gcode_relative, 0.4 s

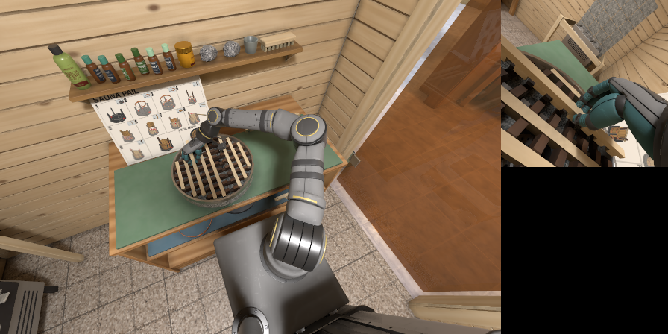R 498 177 101, -1 15 -99, 0 99 15, 8, tips 12 29 105, 20 50 105, 6 50 106. Base. Head -22 56. Camera 6 132 720, 51 -21 -83, -37 -93 0

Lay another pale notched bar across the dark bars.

G91 G1 X-0.1 Y0.4 Z-12.9 A-0.3 B0.2 C-0.4 S0.0
